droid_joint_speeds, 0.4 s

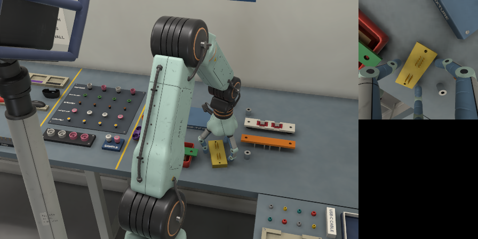R joints 33 21 116 10 35 52, 340 -235 28, 0 0 -100, -5 -100 0, 79, tips 0 -48 147, 41 24 147, -41 24 147. Torso joints 192. Base. Camera -628 -8 1002, 76 -7 -65, -12 -99 -2

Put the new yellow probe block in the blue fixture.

[-0.01, 0.05, 0.01, 0.01, -0.06, -0.01, 0.44, 0.000, 0.000, 0.000, 0.000, 0.000, 0.000, 0.000, 0.000, 0.000, 0.000, 0.000, 0.000, 0.000]
